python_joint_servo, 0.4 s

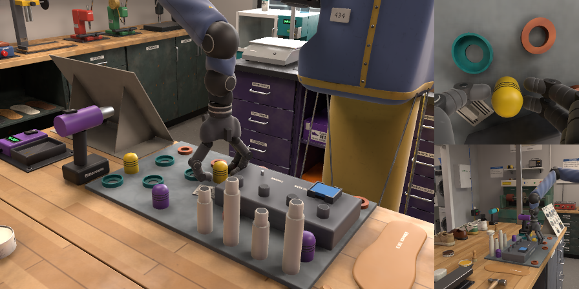R joints 104 31 -123 116 -62 0 17, 656 -136 902, -1 0 -100, -90 43 1, 47, tips 0 -35 159, 15 34 161, -15 34 161. Torso joints 756. Base. Camera 1459 473 1428, -73 -56 -39, -61 79 0
arm.servo_j([1.815, 0.543, -2.141, 2.022, -1.089, 0.004, 0.291])
arm.gripper.move(0.047)
arm.move_thumb(0.000, -0.035, 0.159)
arm.move_index(0.015, 0.034, 0.161)
arm.move_middle(-0.015, 0.034, 0.161)
torso.move(0.756)
base.move(0.000, 0.000, 0.000)

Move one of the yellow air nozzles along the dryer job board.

arm.gripper.move(0.016)
arm.move_thumb(0.000, -0.024, 0.156)
arm.move_index(0.015, 0.024, 0.158)
arm.move_middle(-0.015, 0.024, 0.159)
